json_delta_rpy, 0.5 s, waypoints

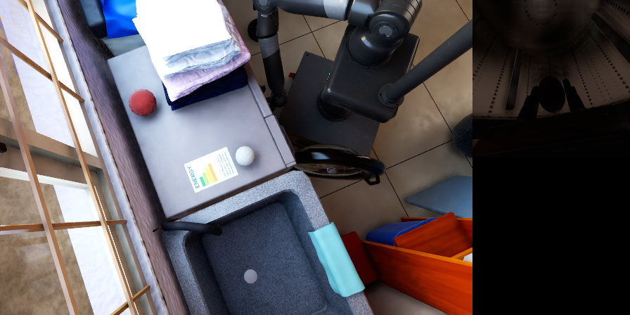R 399 340 443, 51 69 -52, 73 -67 -17, 47. Camera 271 725 1815, 7 -17 -98, -93 -37 0

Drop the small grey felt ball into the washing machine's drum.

{"arm": {"position": {"x": 47.0, "y": 43.4, "z": 15.6}, "rotation": {"roll": 6.6, "pitch": -9.3, "yaw": 0.1}, "grip": 0.70}}
